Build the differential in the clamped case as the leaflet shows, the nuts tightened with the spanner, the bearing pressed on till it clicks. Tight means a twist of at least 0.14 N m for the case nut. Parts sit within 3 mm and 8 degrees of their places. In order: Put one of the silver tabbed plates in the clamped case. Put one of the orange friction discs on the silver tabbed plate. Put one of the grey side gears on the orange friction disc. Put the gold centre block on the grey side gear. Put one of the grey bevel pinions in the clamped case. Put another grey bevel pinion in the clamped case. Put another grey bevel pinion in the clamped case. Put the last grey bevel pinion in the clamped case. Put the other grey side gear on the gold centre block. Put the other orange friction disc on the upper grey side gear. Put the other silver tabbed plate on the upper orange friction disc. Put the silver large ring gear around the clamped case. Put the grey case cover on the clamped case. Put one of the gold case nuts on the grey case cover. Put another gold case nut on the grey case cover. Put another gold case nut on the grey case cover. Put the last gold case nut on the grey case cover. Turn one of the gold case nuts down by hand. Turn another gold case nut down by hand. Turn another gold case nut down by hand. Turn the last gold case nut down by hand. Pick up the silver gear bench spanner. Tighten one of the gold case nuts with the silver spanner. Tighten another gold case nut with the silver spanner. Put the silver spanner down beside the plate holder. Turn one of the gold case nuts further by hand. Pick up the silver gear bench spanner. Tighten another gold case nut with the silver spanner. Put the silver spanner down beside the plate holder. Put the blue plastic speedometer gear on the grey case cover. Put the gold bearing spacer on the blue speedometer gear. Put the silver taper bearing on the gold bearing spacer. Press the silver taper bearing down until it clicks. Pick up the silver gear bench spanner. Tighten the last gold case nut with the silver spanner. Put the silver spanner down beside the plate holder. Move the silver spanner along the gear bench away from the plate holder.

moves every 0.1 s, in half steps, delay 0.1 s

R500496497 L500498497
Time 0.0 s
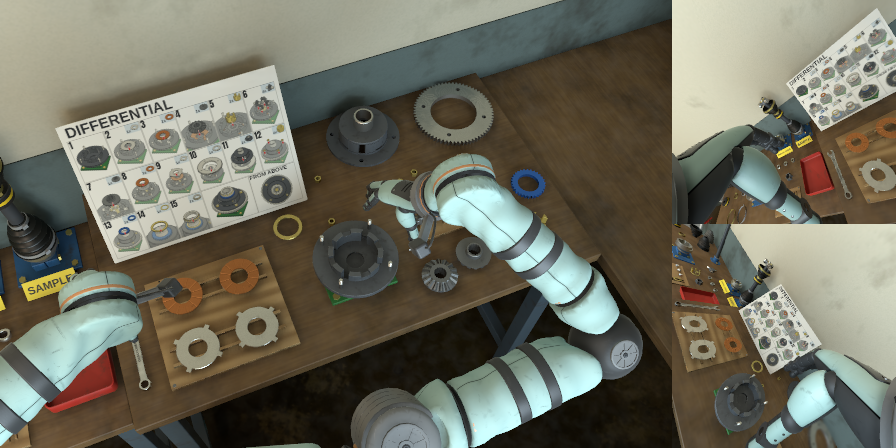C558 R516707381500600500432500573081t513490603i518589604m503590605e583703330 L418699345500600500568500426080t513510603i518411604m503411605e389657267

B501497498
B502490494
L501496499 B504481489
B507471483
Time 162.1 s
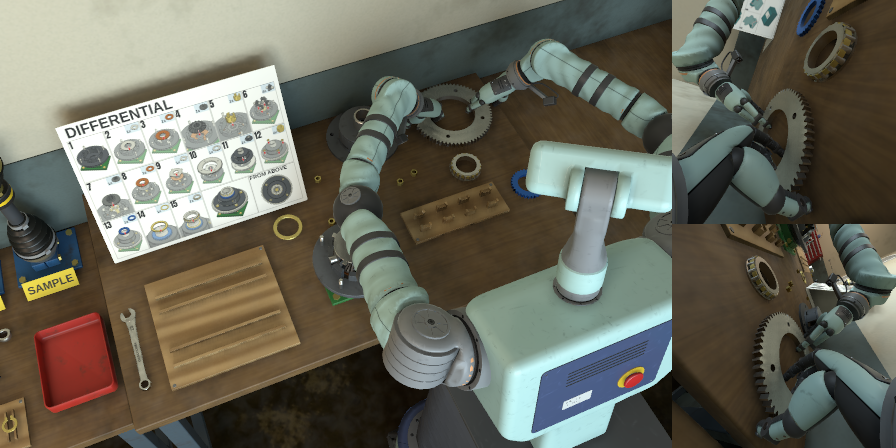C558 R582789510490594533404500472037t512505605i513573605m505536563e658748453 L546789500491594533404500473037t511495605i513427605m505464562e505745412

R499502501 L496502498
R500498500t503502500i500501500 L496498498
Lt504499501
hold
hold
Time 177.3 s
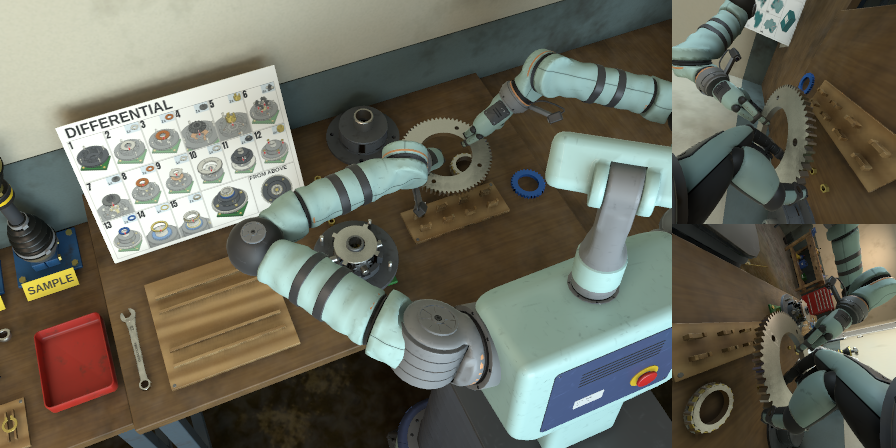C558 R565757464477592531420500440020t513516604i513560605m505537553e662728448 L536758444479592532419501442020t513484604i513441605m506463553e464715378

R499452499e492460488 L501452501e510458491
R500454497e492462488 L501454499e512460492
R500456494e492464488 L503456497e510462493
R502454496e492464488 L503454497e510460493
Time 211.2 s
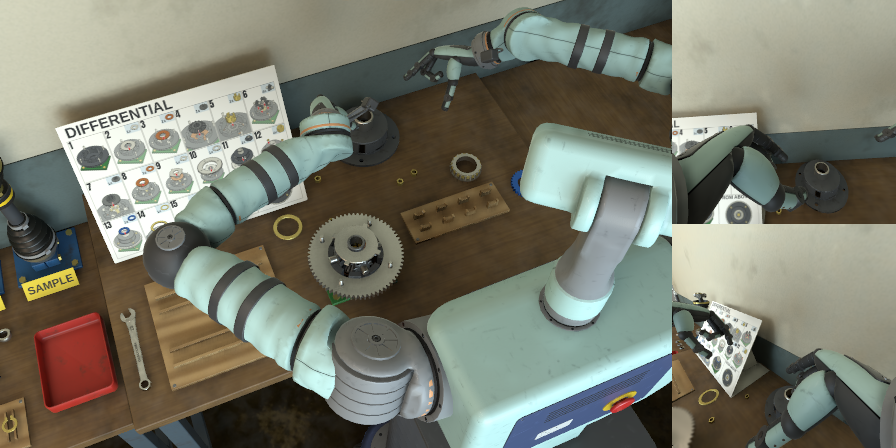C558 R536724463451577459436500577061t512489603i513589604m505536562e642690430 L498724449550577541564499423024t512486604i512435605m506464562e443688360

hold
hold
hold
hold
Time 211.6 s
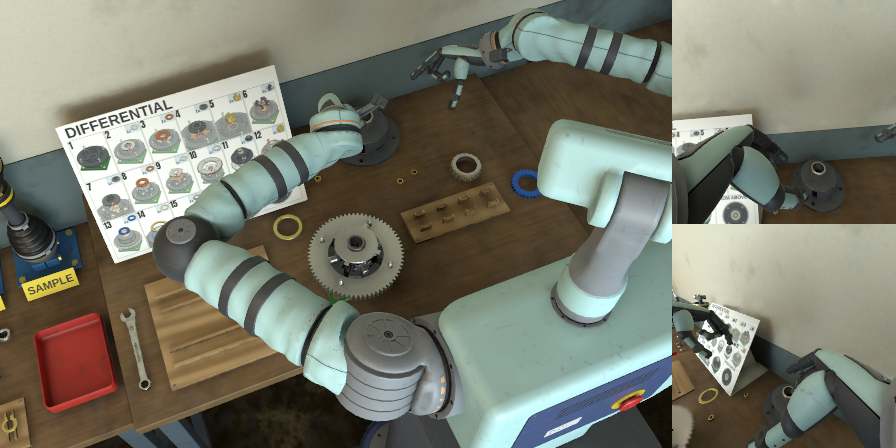C558 R541724465450576458436500577061t512489603i513589604m505536562e642690430 L503724451548578540564500423024t512486604i512435605m506464562e443688360

hold
hold
hold
R507498499500500500500
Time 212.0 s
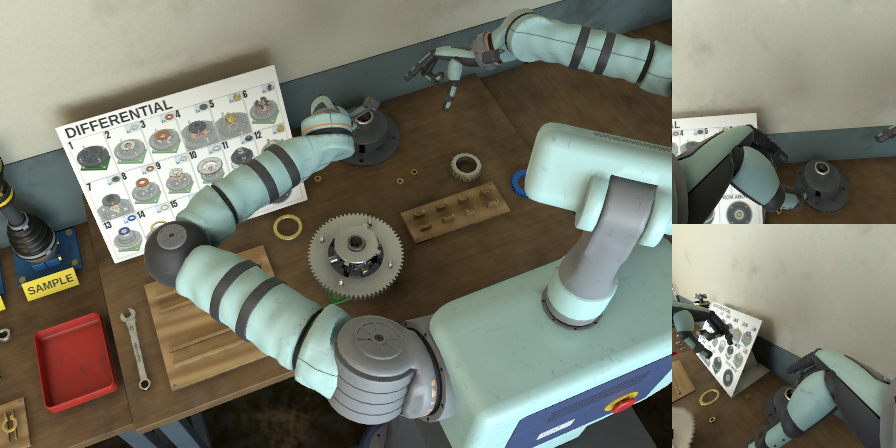C558 R539724464450576459436500577061t512489603i513589604m505536562e642690430 L501724450549577541564500423024t512486604i512435605m506464562e443688360

hold
hold
L497498497
R497506497e497520503 L497508497e500528503
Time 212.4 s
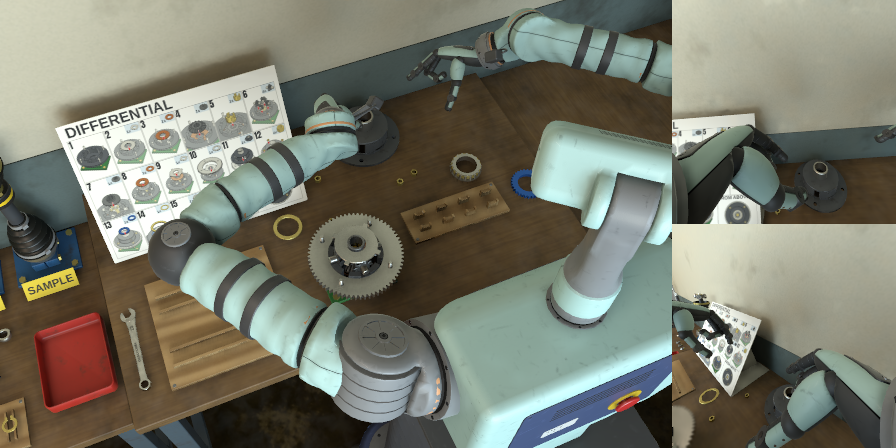C558 R539724464450576459436500577061t512489603i513589604m505536562e642690430 L501724450549577541564500423024t512486604i512435605m506464562e443688360

R499522499e497542505 L500522497e498556504
R500538500e498560507 L500536500e498576507
R501544501499500501500e500564508 L501546501500500500500e498582507
R500554500e500568508 L500556500e498588507
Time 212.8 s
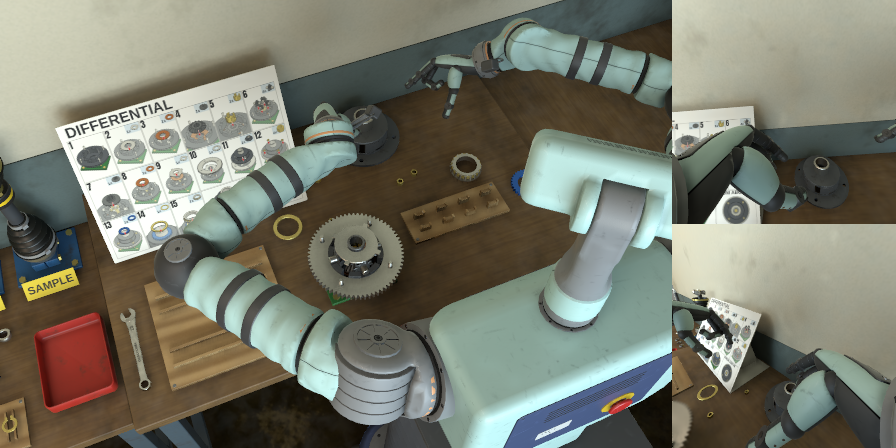C558 R539733464450576458436501577061t512489603i513589604m505536562e642701431 L501733450549577540564499423024t512486604i512435605m506464562e442703361

R500550497e500562508 L500550497500500500500e498580507
R502538496e501552510 L500538497e497564508
R500534494500500500500e501548510 L500536497500500500500e498560510
R500538497e499550511 L500538497e498562510
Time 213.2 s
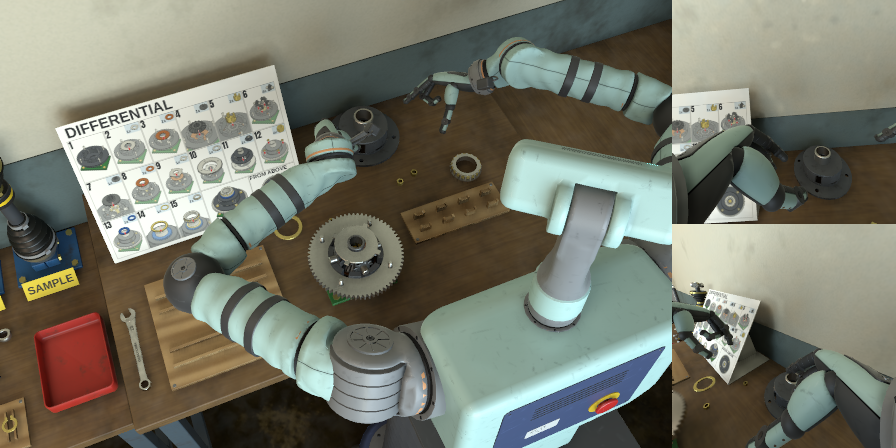C558 R539743464450576458436501577061t512489603i513589604m505536562e643713433 L501743450549578540564499423024t512486604i512435605m506464562e442719363

R499534499e499548511 L500534497e497560511
R500534497e501548513 L500534497e497560511
R500536497e502550511 L500536497e497564511
R500534497e501550513 L503534497e498564513
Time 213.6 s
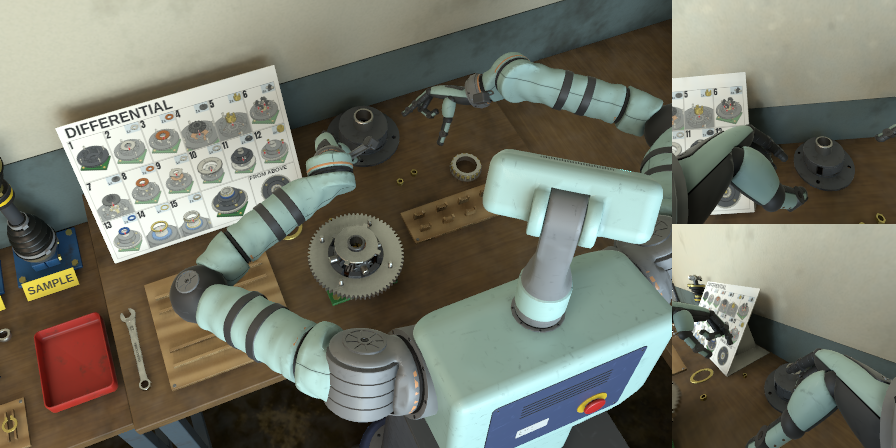C558 R539752464450576458436501577061t512489603i513589604m505536562e644724435 L501752450549578540564499423024t512486604i512435605m506464562e441732365

R502528496e501546513 L502528496e498560515
R502516496e502540514 L502516496e496554517
R500502494503500500500e500524508 L502502496503500500500e499536511
R500492494 Le503514503
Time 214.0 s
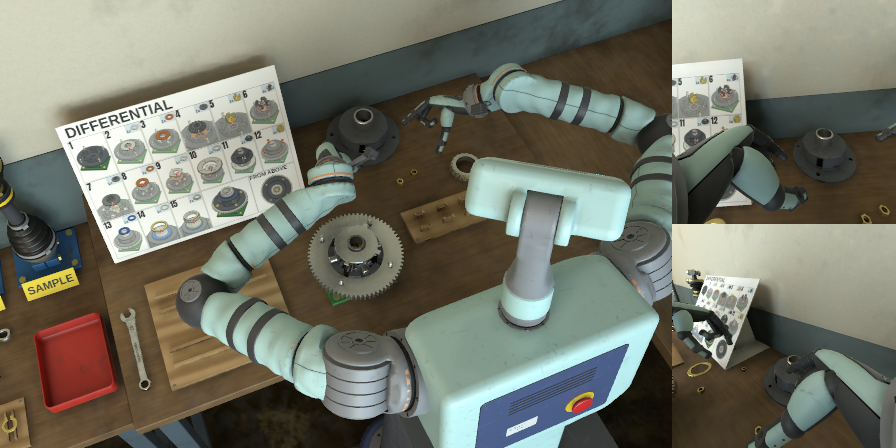C558 R539757464450576459436500577061t512489603i513589604m505536562e645732437 L501757450549577540564499423024t512486604i512435605m506464562e440743368

hold
hold
hold
R499502501
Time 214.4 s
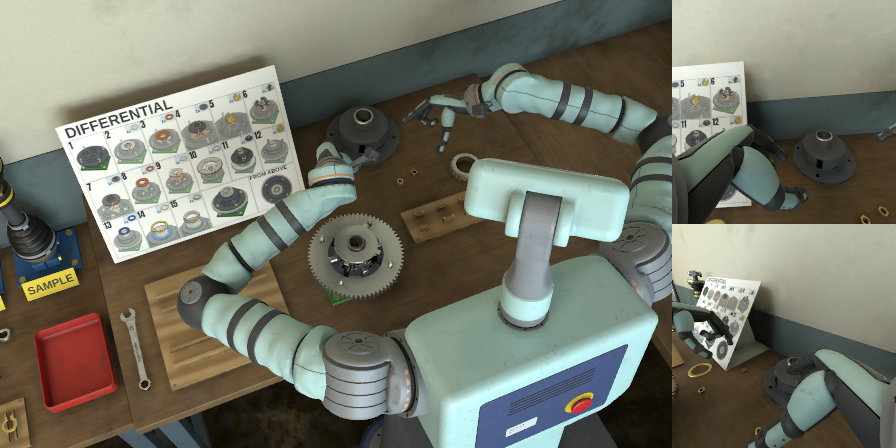C558 R539756463450576459436500577061t512489603i513589604m505536562e645731437 L501756450549577541564500423024t512486604i512435605m506464562e440743367

hold
hold
R495502510 L499502511t500503500i500497500
R489506526 L498508531t500509500i500491500
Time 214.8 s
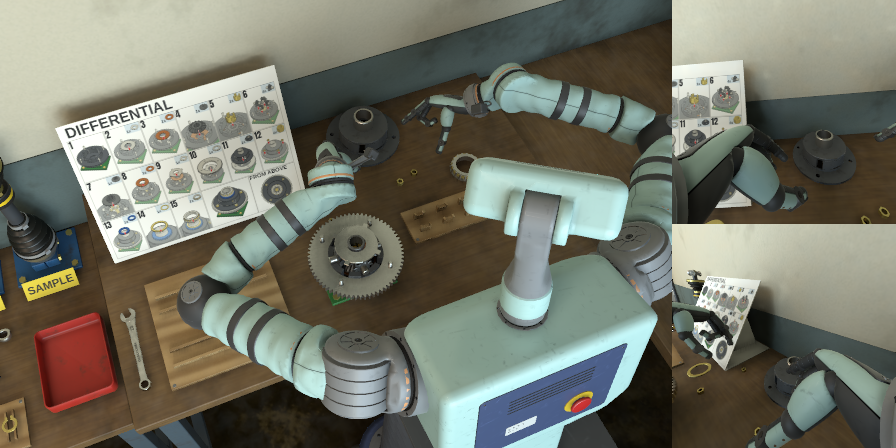C558 R539756465450576459436500577061t512489603i513589604m505536562e644732438 L501757451549577541564500423025t512487604i512435605m506464562e440744368

R477514553 L494518559t500514500i500486500
R468520575 L491526583t500517500i500484500
R463524584500500500500 L492530596t501517499i501484498
R461524588 L492534596
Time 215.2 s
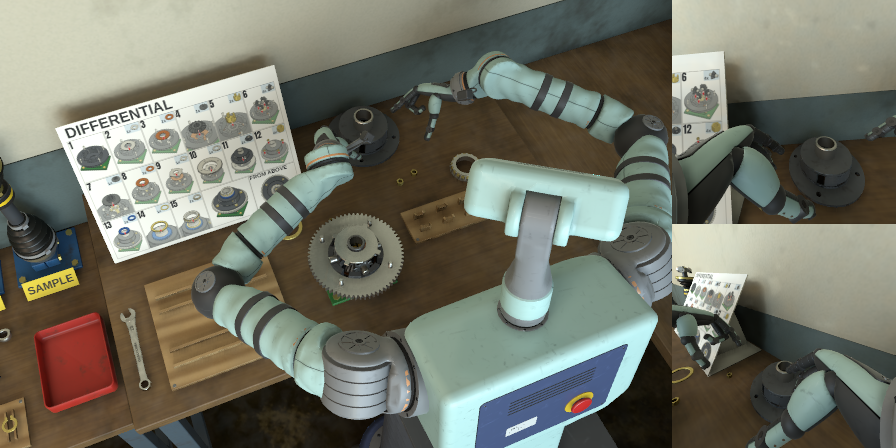C558 R532761480451576458436501577061t512489603i513589604m505536562e632736441 L500762468549577540564499423053t512505604i512416605m506464562e447746375

R461522588 L494546580
R461524586 L495558561
R468540572 L497552532
R474556552 L498538510
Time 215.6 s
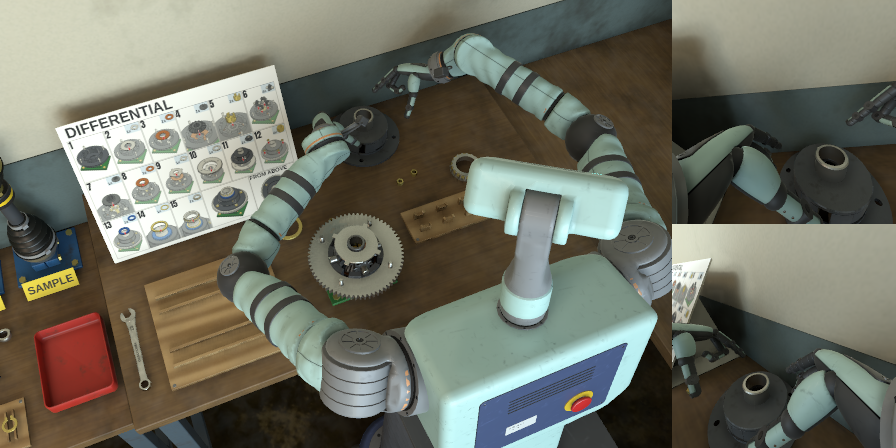C558 R525768499451576457435501576061t512489603i513589604m505536562e610739444 L499774482549577540564499423061t513511603i513411603m506464562e455750381

R486552526501502499500 L499520499
R497536505
R503518497
hold
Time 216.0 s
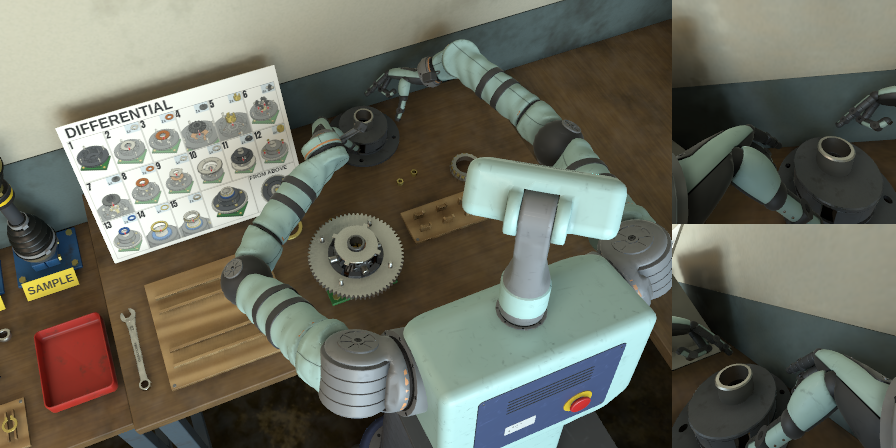C558 R523777503451576458436501577061t512489603i513589604m505536562e601741442 L499776482549577541564500423061t513511603i513411603m506464562e456752381

hold
L501498499
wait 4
R500494494
hold
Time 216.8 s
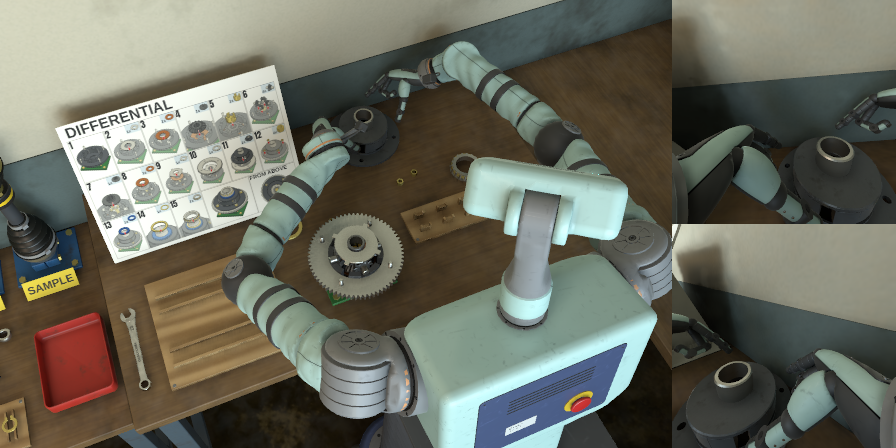C558 R523777503451576458436501577061t512489603i513589604m505536562e601741442 L499777482549577541564500423061t513511603i513411603m506464562e456752381

hold
R503496495
hold
hold
